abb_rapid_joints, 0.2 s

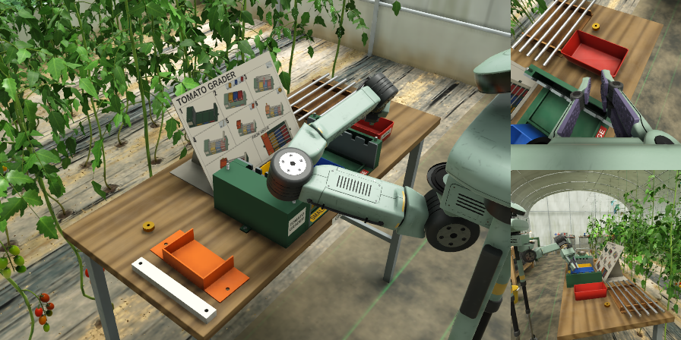R joints -33 99 70 129 100 66 -39, 611 -333 149, 37 -59 -71, -88 -47 -6, 17. Torso joints 606. Base. Camera -1 949 957, 51 -62 -59, -77 -63 0
MoveAbsJ [-33.3,98.6,69.8,128.7,100.3,66.5,-39.3], vmax, fine, tool0;
g_MoveTo 17.0;
Set_torso [606.5];
Set_base [0.0,0.0,0.0];

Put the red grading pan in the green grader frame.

MoveAbsJ [-30.1,96.3,70.7,124.6,96.2,63.3,-27.3], vmax, fine, tool0;
